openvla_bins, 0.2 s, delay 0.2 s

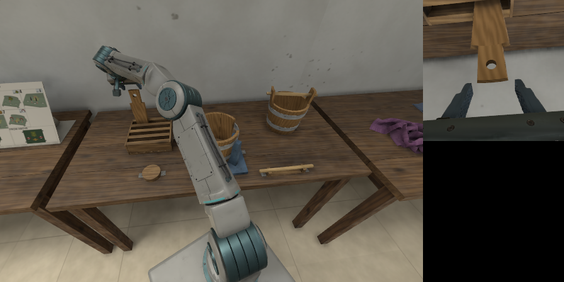R -375 -254 832, -8 11 99, -99 8 -9, 65. Base. Camera 677, 0 -70 -71

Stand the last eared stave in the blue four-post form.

128 129 131 128 128 128 151 128 128 128
